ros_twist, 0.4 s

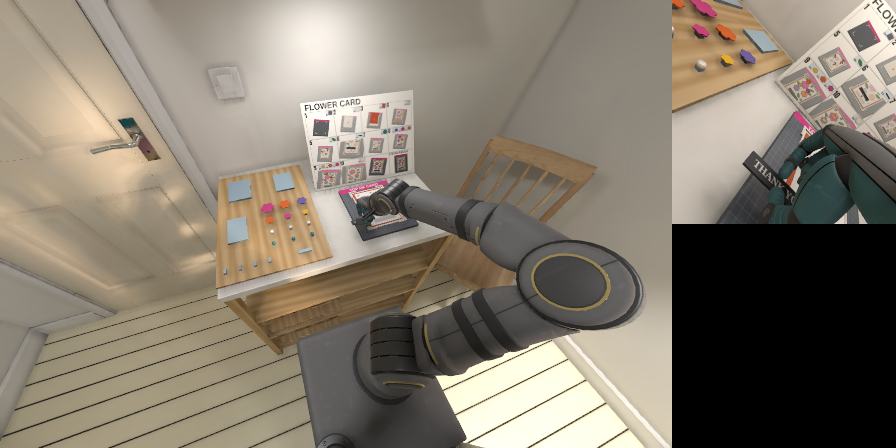R 427 -89 47, 0 1 -100, 100 1 0, 6, tips 15 25 91, 16 49 92, 6 38 54. Base. Head -18 50. Camera 12 135 578, 61 -20 -77, -31 -95 0

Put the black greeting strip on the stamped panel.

twist: {linear: {x: 0.022, y: -0.147, z: -0.037}, angular: {x: 0.00, y: 0.00, z: 0.00}}
gripper: {position: 0.000}
thumb: {thumb_x: 0.000, thumb_y: 0.000, thumb_z: 0.000}
index: {index_x: 0.000, index_y: 0.000, index_z: 0.000}
middle: {middle_x: 0.000, middle_y: 0.000, middle_z: 0.000}
cmd_vel: {linear: {x: 0.000, y: 0.000}, angular: {z: 0.000}}
head: {pan: 0.00, tilt: 0.00}
